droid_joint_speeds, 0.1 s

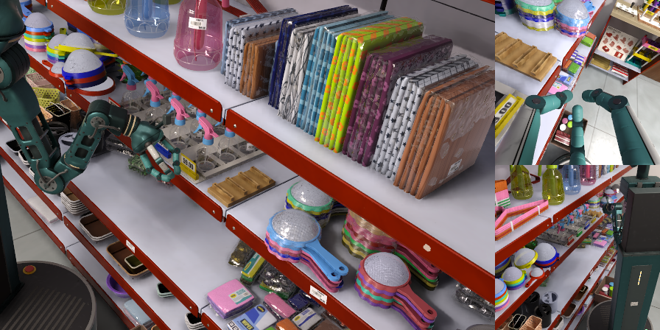R joints -7 13 143 13 -86 120, 534 26 446, 74 -28 -61, -49 -85 -20, 19, tips 0 -18 153, 15 9 153, -15 9 152. Torso joints 588. Base. Camera 940 -1126 1315, -14 82 -56, 96 25 12

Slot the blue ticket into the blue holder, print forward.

[0.21, -0.02, -0.02, 0.20, 0.05, -0.14, 0.87, 0.000, 0.000, 0.000, 0.000, 0.000, 0.000, 0.000, 0.000, 0.000, 0.000, 0.000, 0.000, 0.00]
